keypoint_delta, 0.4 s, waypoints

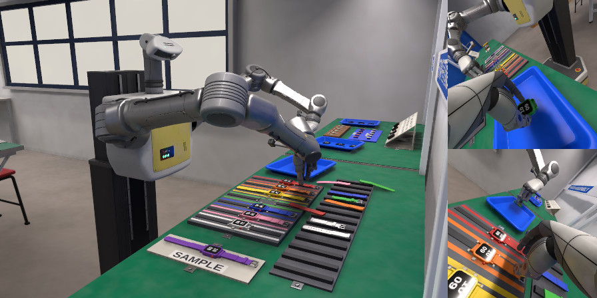R 269 397 1149, 7 99 12, 48 -13 87, 29, tips 15 28 134, 26 73 135, 7 73 135, -11 44 71. L 328 396 1459, 0 100 0, 64 0 77, 18, tips 15 -27 134, 17 -76 135, 7 -47 71, -11 -44 63. Base. Camera 444, 0 24 97, 100 1 0

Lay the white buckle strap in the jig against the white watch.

R504500376490498481495504489t501500500r500500499 L452497398488501489509501510t501488498i501511498m500499498r500499498 B500500500
